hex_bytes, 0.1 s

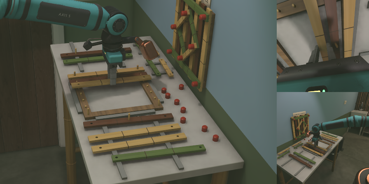R -62 817 1431, 0 100 0, -28 0 96, 25. Camera 853, 2 52 85, 100 -4 0

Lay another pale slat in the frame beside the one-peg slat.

8017FF81F800800800FFF
